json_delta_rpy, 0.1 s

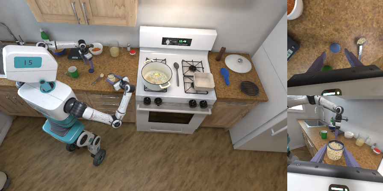R 440 -237 1128, 32 89 -34, 94 -34 0, 65. L 570 113 994, 0 0 -100, -23 -97 0, 80. Base. Camera -267 -852 2216, 51 22 -83, 43 -90 2

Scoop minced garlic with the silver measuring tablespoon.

{"right": {"grip": 0.43}}
